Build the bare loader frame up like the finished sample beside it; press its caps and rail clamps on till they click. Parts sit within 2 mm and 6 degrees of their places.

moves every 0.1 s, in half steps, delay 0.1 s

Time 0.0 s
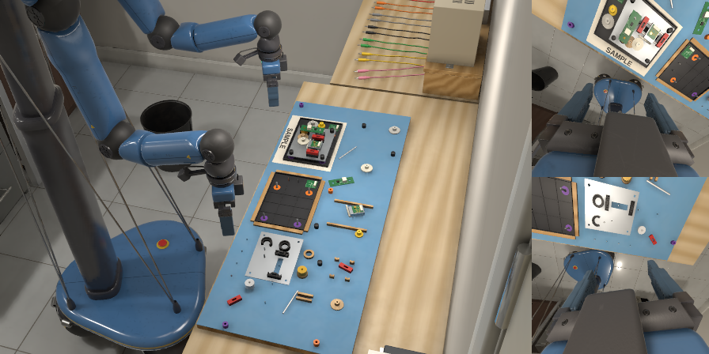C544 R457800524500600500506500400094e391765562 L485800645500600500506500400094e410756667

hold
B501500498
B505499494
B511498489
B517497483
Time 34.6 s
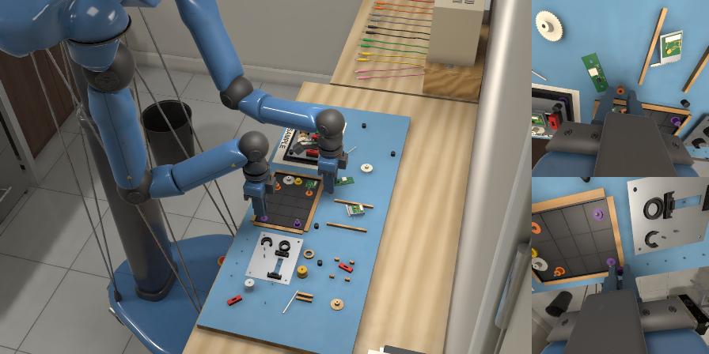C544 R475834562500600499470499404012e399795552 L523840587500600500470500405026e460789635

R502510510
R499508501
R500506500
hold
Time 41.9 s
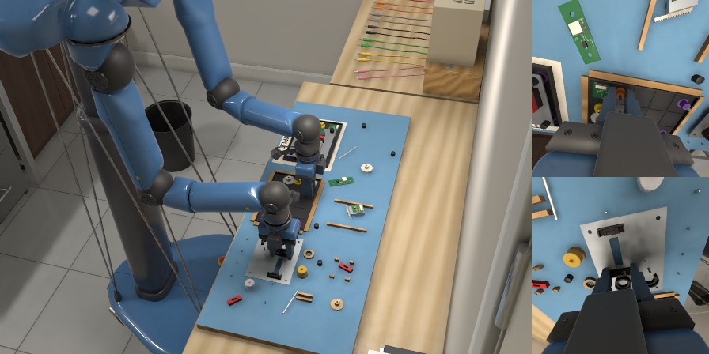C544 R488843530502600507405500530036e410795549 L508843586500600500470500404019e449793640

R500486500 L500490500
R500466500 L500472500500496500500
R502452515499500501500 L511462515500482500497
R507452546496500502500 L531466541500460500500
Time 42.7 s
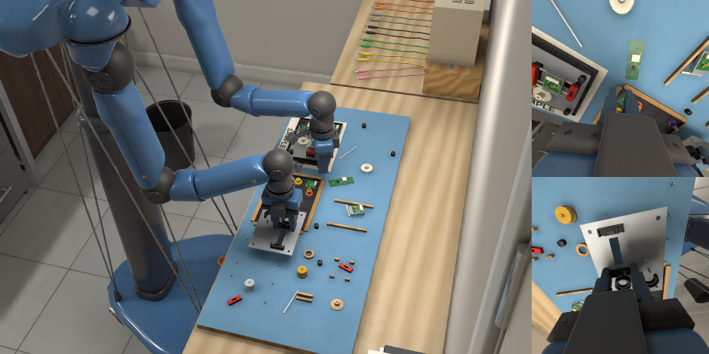C544 R491832550501600503405500530036e414794551 L522835606500600499518499402016e454792644

R519502602 L575504599501442499500
R519504602499500499500 L570512592501444501500
R515508588497500500500 L554516572501450501500
R511516566 L531520541501458499500
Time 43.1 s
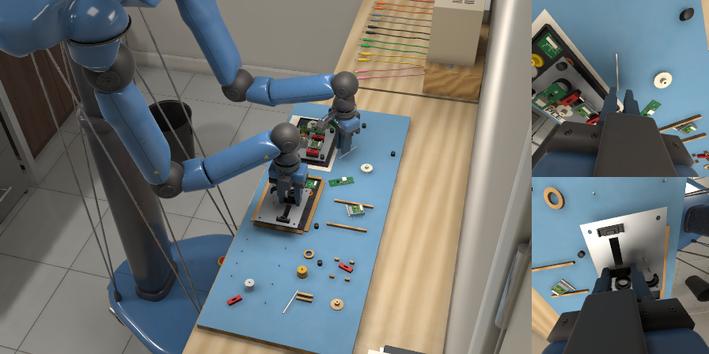C544 R495833571501600500405501530036e419793556 L537838625499600499557500418016e462790647

R507520541499500501500 L512518516501474499500
R502514515 L502512504501490499500
R501506501 L499508499
R499504499 L499506499
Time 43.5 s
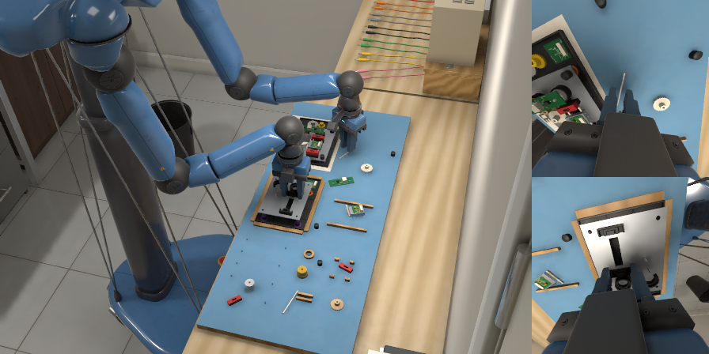C544 R496836577500600500405500530036e420793557 L539841627500600500566500425016e462790647

R499504499 L500504500
hold
hold
hold
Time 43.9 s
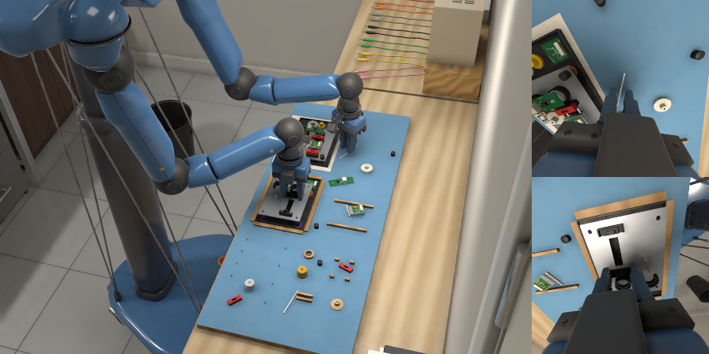C544 R496837576500600500405500530036e420793557 L539841627500600500566500425016e462790647

hold
R500498500 L499502499
R503498500 L497506497500502500500
R503500500501500499500 L497508497
R500502500 L499508499
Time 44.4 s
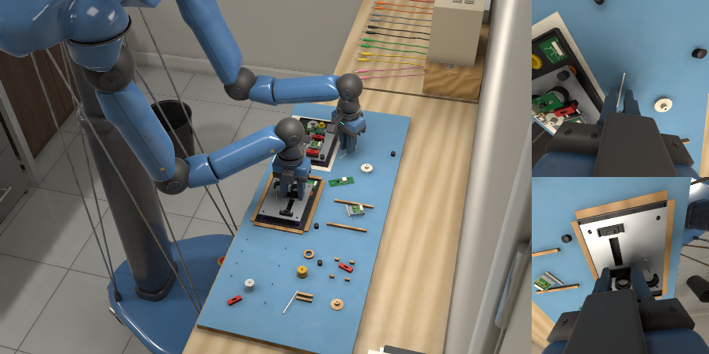C544 R497837576501600500405501530036e420793557 L539843627500600500565500424016e462790647

R500504500 L500508500
R500506500 L500508500
R500508500 L500508500
R500508500 L500508500
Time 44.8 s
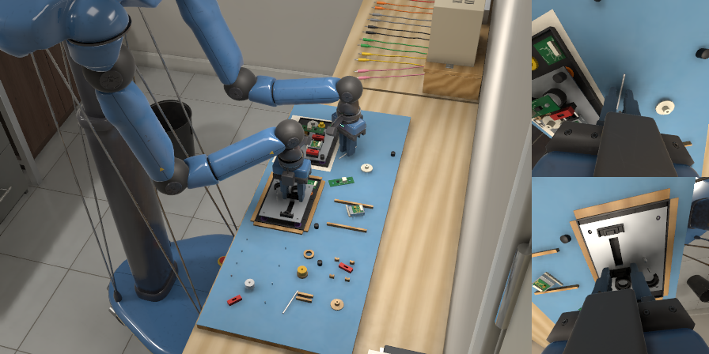C544 R497839576501600500405501530036e420793557 L539845627500600500565500424016e462790647

R500508500
R500508500
L500500500
R500500500
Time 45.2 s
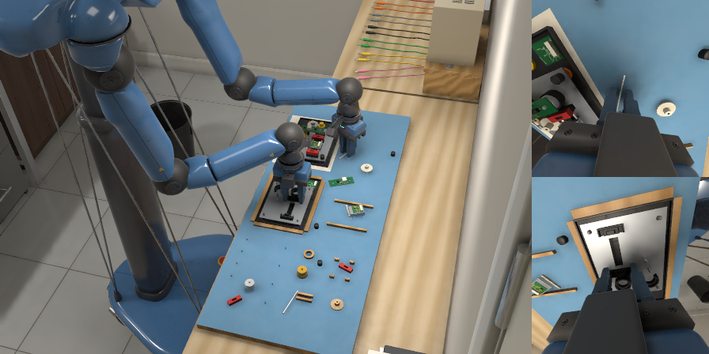C544 R497841576501600500405501530036e420793557 L539845627500600500565500424016e462790647

hold
hold
R500500500500500500510 L500498500500500500484
R500500500500500500505
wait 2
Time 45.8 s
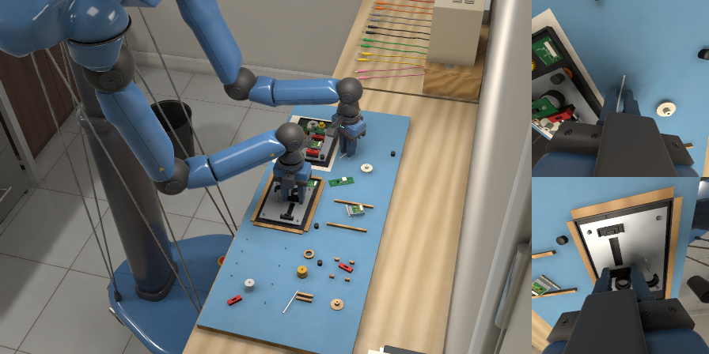C544 R497841576501600500405500530040e420793557 L539845627500600500565500424016e462790647

hold
hold
R497490500500498500500 L499490499500498500500
R497472500 L497472497500496500500
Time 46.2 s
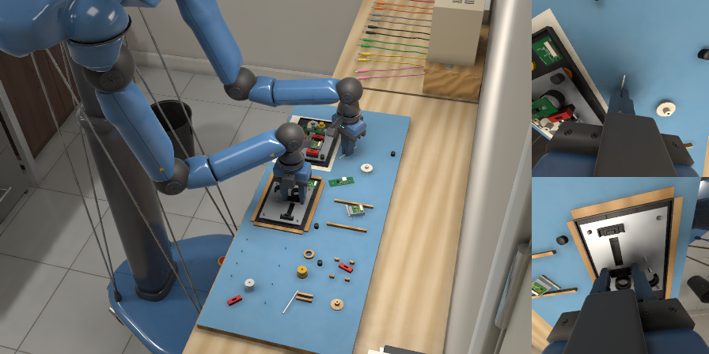C544 R497841576501600500405500530041e420793557 L539845627500600500565500424002e462790647

R506464481500486500482 L486452485500490500500
R516468450500468500500 L471438466500482500500
R522478418500458500500 L451444443500478500500
R529490395500460500500 L437466423500478500500
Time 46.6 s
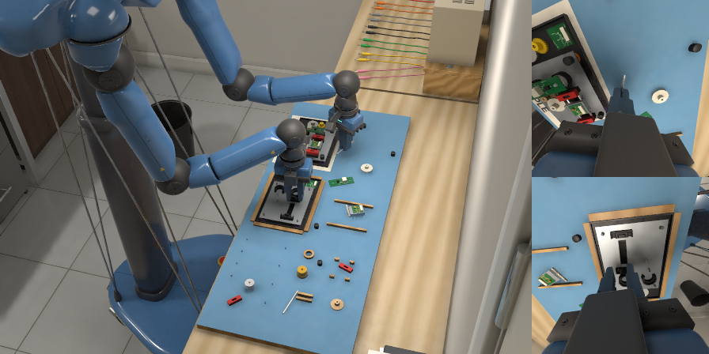C544 R499834569501600501401501514023e422793555 L534834622501600500573499432002e459791646

R532496383499460501500 L427486411500480500500
R533498382499456501500 L424496408499480501500
R533500382499454499500 L425500409499480501500
R534500383499454499500 L425502409499480501500
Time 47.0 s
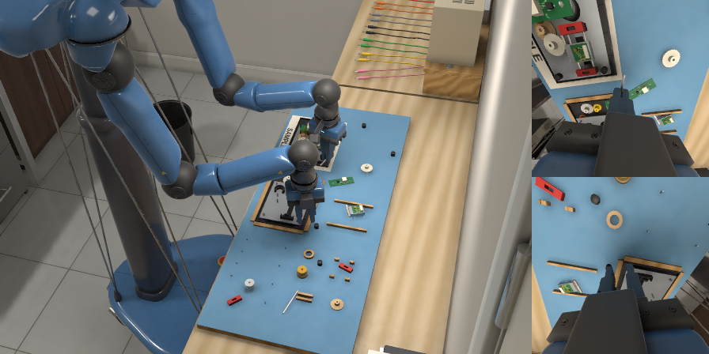C544 R506833544500600501402500481023e429791549 L518831602501600500583500444002e452793643

R534498383497454500500 L425500409499480501500
R534498383497454500500 L425500409499480501500
R533500382499456499500 L427504411499480501500
R533500382499456499500 L431510415499482501500
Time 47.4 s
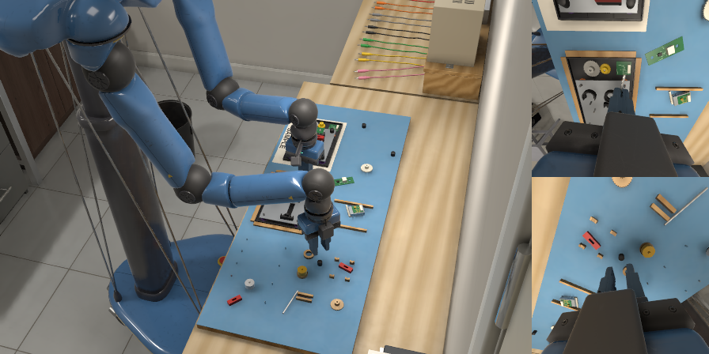C544 R513833518500600501414500449023e439786539 L502831583500600500590500457002e448792638

R532504386499458499500 L445516430500484500500
R532510392499460499500 L465526455500484500500
R526518416497462500500 L482526478497488500500
R517524451497466500500 L494516492
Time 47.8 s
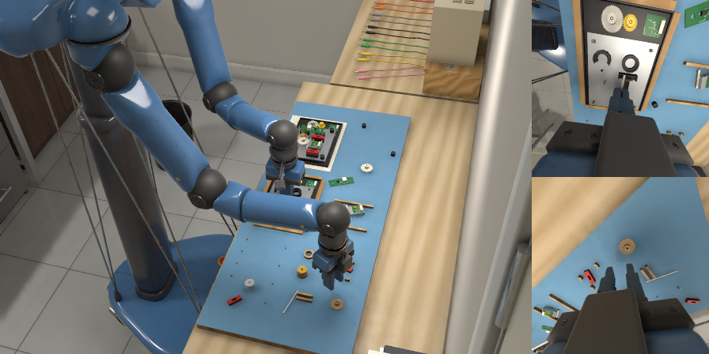C544 R520835493500600501434501425023e450777527 L491835570500600501595500469002e447792635

R509522478499474499500 L499508499
R502512494 L499506501500500500500
R500508500 L499504501
R499506501
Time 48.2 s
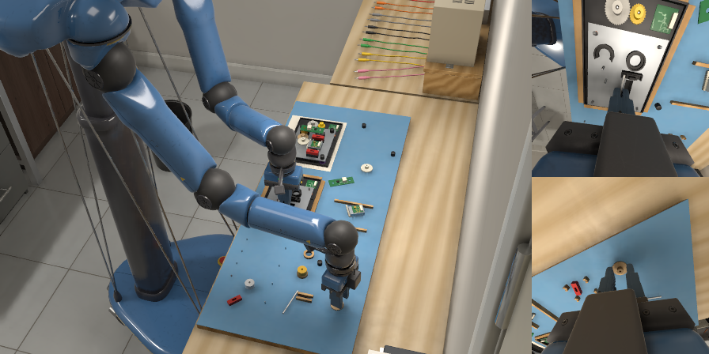C544 R522839488500600500447500415023e451775526 L491837569500600500595500470002e447792635

R499504501
hold
hold
R500500500
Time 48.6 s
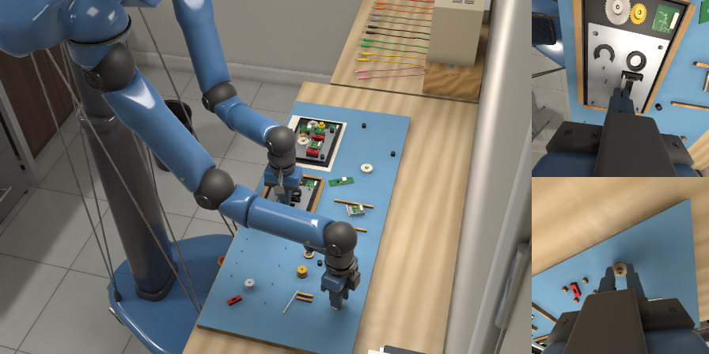C544 R522840489500600500446500416023e451776526 L491838569500600500595500470002e447792635

hold
hold
R501502501
R503506503 L501500499
R503506503 L501502499497500503500
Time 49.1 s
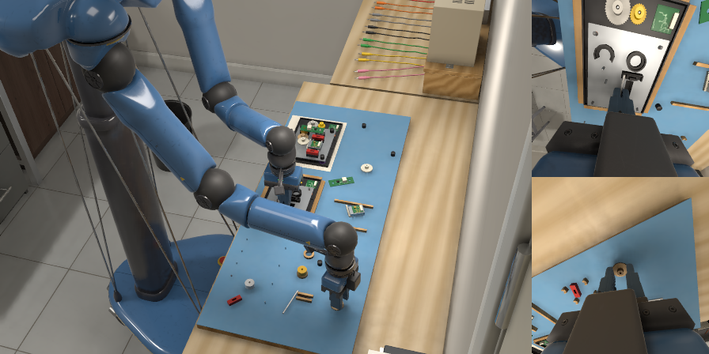C544 R522841489500600500446500416023e451775526 L491838569500600500595500470002e447792635

R501506501 L500502497492500503500
R501508501 L500502497490500502500
R499508501 L499504499
R500508500 L499504501497500500500
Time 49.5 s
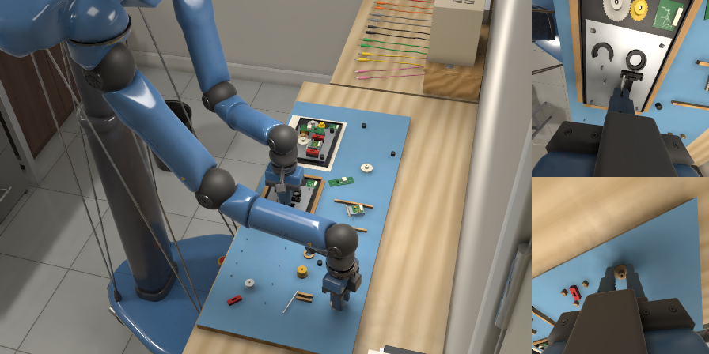C544 R522842489500600500446500416023e452775526 L491838568498600495595500470002e447792636

R500508500 L500504503
R500506500 L502502504501500501500
L501502501506500500500
L500502500508500497500
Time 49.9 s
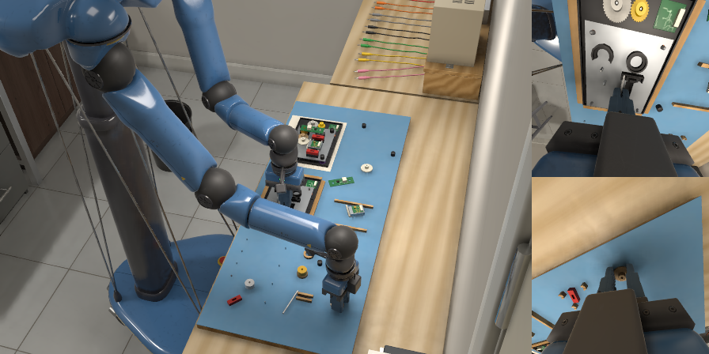C544 R522844489500600500446500416023e452775526 L491839569498600496595500470002e447792636

L499504499508500497500
L499504499
hold
hold
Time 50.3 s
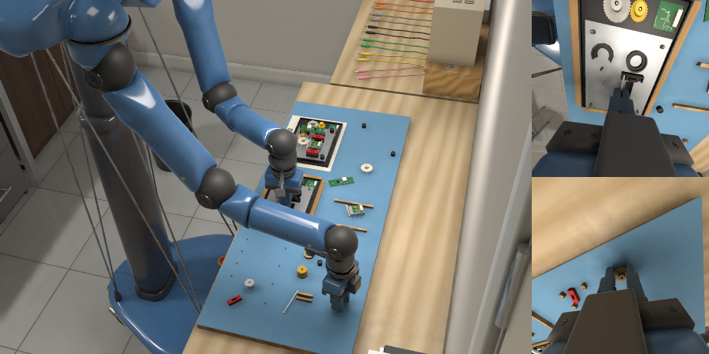C544 R522844489500600500446500416023e452775526 L491840569500600500595500470002e447792635

R500500500501500501484 L500502500500500500510
L500502500500500500507
hold
hold
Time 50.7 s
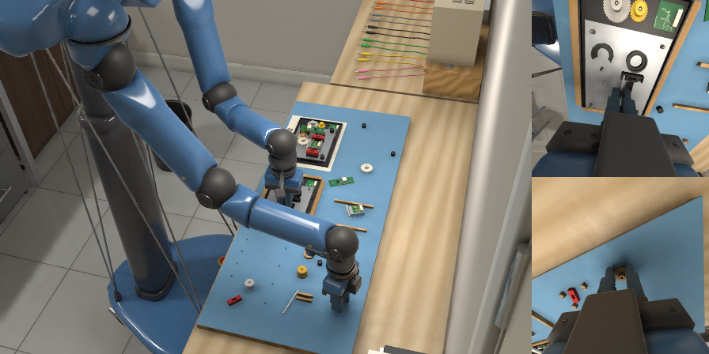C544 R522844489500600501446500416012e452775525 L491840569500600500595500470012e447792635

hold
L499498501
R499486501500504500500 L503492503500506500516
R497466503500508500497 L510480506500514500500
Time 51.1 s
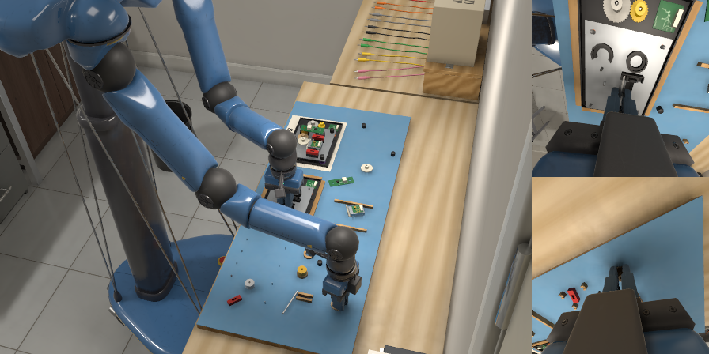C544 R522843489500600501445500416010e452775525 L491839569500600500595500468009e447792635

R491450522499518499497 L531474519500524500500
R479440554499532501497 L562476542500534500500
R465450584500536503497 L585484557500538500500
R458472607500536500500 L599494567500538500500
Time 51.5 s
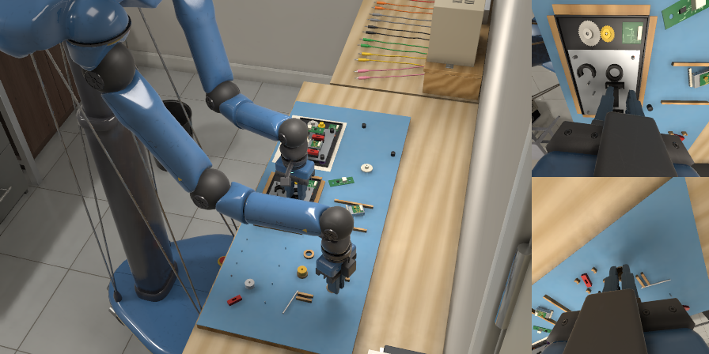C544 R519832497500600500432500427010e448779529 L501835575500600500587500450025e449792635

R452492618500534500500 L602500569501540499500
R452500618501534501500 L600498568501542499500
R452502618501534501500 L602498566501544499500
R452502618503534500500 L602500566501544499500
